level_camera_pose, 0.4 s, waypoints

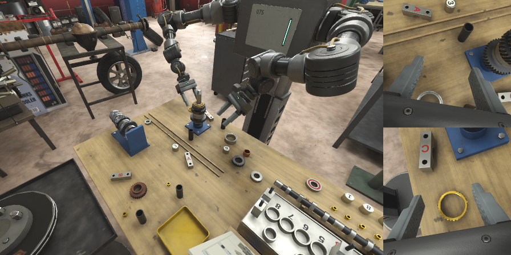R 8 560 848, 40 75 -52, -80 0 -60, 67. L 136 475 595, -65 75 -15, -23 -1 97, 64. Base. Camera 618, 0 67 75, 100 0 0
R502640462540575448420500440067 L534619399435575485477499597064 B500500500

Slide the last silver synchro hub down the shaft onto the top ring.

L552629369445575463444500583061
